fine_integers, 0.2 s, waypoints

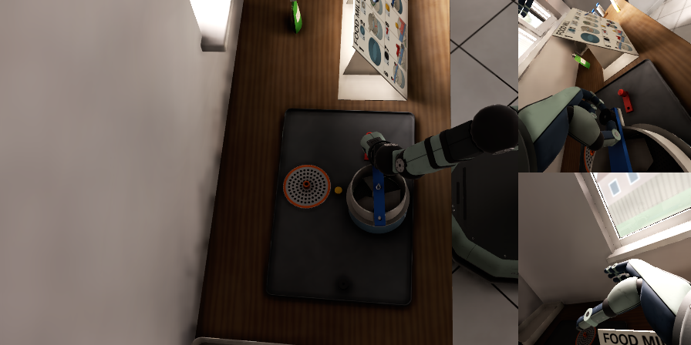R 554 -107 1154, 14 97 -20, 99 -12 8, 81, tips 13 -10 103, 18 89 104, 3 90 105, -11 90 102. L 483 200 916, 0 0 -100, -42 91 0, 11, tips 15 -22 91, 16 -54 92, 6 -38 52, -8 -35 47. Base. Camera 494 952 2463, 16 -40 -90, -99 -11 -13
55351,-10680,115437,-14263,-13530,-12535,8060,1252,-1033,10330,1775,8898,10428,330,8962,10528,-1055,8989,10218,48271,19952,91581,-6756,30676,73,1107,1499,-2224,9127,1571,-5403,9221,555,-3781,5247,-816,-3541,4675,0,0,0

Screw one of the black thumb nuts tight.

55353,-10720,115432,-14248,-13516,-12542,8060,1251,-1032,10330,1776,8896,10428,329,8961,10529,-1056,8987,10219,48333,19881,91496,730,31407,198,0,1634,-3920,8225,1759,-3703,8248,556,-3783,5238,-813,-3548,4662,3,19,2
